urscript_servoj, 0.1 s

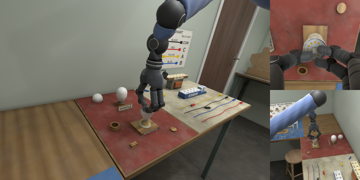R joints 119 14 -124 112 -56 17 25, 675 17 100, 0 0 -100, -93 36 0, 3, tips 0 -14 159, 15 13 161, -15 9 159. Torso joints 643. Base. Camera 432 504 405, 50 -78 -39, -81 -58 12
servoj([2.0739, 0.2416, -2.1689, 1.9483, -0.9753, 0.2884, 0.4443])
rq_move(250)
set_thumb([0.000, -0.014, 0.159])
set_index([0.015, 0.013, 0.161])
set_middle([-0.015, 0.009, 0.159])
set_torso([0.643])
set_base([0.000, 0.000, 0.0000])

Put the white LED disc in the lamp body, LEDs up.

servoj([2.0666, 0.2406, -2.1709, 1.9478, -0.9734, 0.2801, 0.4439])
rq_move(255)
set_thumb([0.000, -0.012, 0.157])
set_index([0.015, 0.008, 0.159])
set_middle([-0.015, 0.010, 0.159])
